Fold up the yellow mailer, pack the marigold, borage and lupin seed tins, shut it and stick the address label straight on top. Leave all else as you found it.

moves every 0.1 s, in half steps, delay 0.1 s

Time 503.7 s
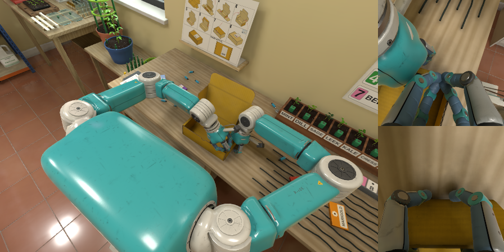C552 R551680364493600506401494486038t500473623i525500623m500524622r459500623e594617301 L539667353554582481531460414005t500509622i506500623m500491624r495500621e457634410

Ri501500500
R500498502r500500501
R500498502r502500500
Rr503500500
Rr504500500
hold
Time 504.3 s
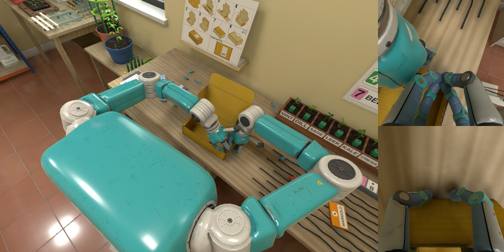C552 R551680364493600506401494486039t500473623i526500623m500526623r459500624e594617301 L539667353554582481531460414005t500509622i506500623m500491624r495500621e457634410

Rr503500500
Rr503500499
hold
hold
Rr501500500
hold
hold
R502500502
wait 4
Rr499500500
hold
L498528500
R502498500 L498520500
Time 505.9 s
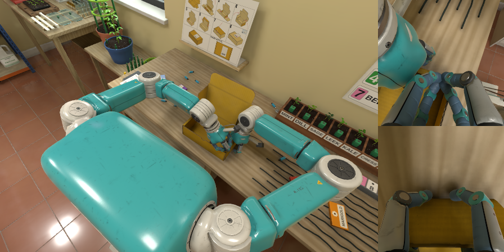C552 R551680364493600506401494486039t500473623i526500623m500526623r463500623e594617301 L539667353554582481531460414005t500509622i506500623m500491624r495500621e457634410

L498506498
R502498500 L500488496
L494474500r502500499
L486462505t500497499
R498492498r501500500 L467464520t500502501i498500499m500499500r496500502
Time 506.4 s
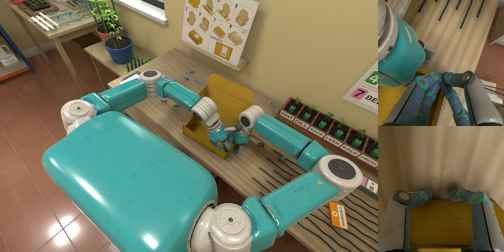C552 R551681364493600506401494486039t500473623i526500623m500526623r463500623e594617301 L539664353551584482533461414005t500509622i505500624m500491624r494500621e458631409

R498486498r503500500 L450474536t500501501m500501500
R500468498r506500500 L440480545m500501500r497500501
R502446496r507500500 L436480547r500500501
R504432494r507500500 L446484538t500499500r501500500
R504426490 L463488526r502500500
